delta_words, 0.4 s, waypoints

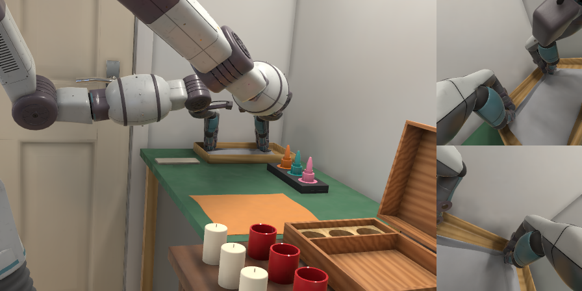R 179 365 1708, 9 96 25, -4 -25 97, 0, tips 20 45 155, 30 62 155, 6 63 154. L 6 362 1653, 11 96 24, -11 26 -96, 0, tips 21 -40 152, 29 -57 153, 6 -56 152. Base. Camera 1198, 2 22 98, 100 -8 0

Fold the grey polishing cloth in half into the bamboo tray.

R up 1 tipaway 0 open 17t502491498i500517501m500515500 L up 2 open 18t500505501i501481502m500478503 B500500500
